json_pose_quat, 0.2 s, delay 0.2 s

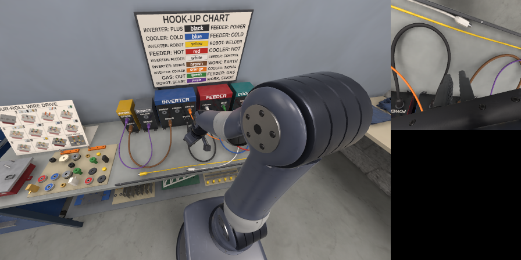R 418 104 173, 25 20 -95, -58 81 2, 14. Base. Head -8 48. Camera 18 143 718, 66 -9 -74, -14 -99 0
{"arm": {"position": [0.418, 0.104, 0.173], "rotation": [0.149, -0.300, 0.940, 0.056], "gripper": 0.014}, "base": [0.000, 0.000, 0.000], "head": [-0.140, 0.837]}

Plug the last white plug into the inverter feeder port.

{"arm": {"position": [0.393, 0.099, 0.144], "rotation": [0.154, -0.429, 0.886, 0.088], "gripper": 0.020}}
